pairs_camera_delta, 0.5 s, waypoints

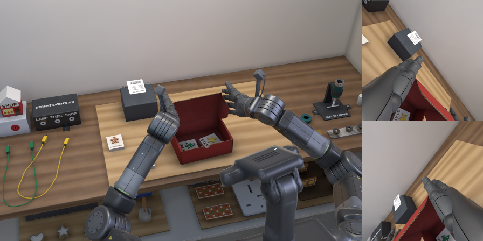R 95 -66 1498, -96 2 30, 28 -24 93, 29, tips 56 104 74, 27 143 97, 5 153 102, -17 144 99, -40 123 86. L 22 -54 1483, 73 -27 62, 66 7 -75, 29, tips 56 -104 74, 27 -143 97, 4 -153 102, -18 -145 97, -40 -122 86. Base. Camera 1986, 0 -74 -67

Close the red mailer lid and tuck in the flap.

R: position x=-22 y=-7 z=-4 rotation rx=-1.8 ry=+1.9 rz=+13.5 grip=+1 thumb thumb_x=-1 thumb_y=+0 thumb_z=+0 index index_x=+0 index_y=+0 index_z=+0 middle middle_x=+0 middle_y=-1 middle_z=+1 ring ring_x=+0 ring_y=-3 ring_z=+3 little little_x=+0 little_y=-2 little_z=+1 | L: position x=+18 y=-14 z=+3 rotation rx=+3.0 ry=-1.9 rz=-13.5 grip=-1 thumb thumb_x=+0 thumb_y=+0 thumb_z=+0 index index_x=+0 index_y=-1 index_z=+0 middle middle_x=+0 middle_y=+0 middle_z=+1 ring ring_x=+0 ring_y=+0 ring_z=+0 little little_x=-1 little_y=-5 little_z=-10 | base forward=+0 left=+0 turn_left=+0.0
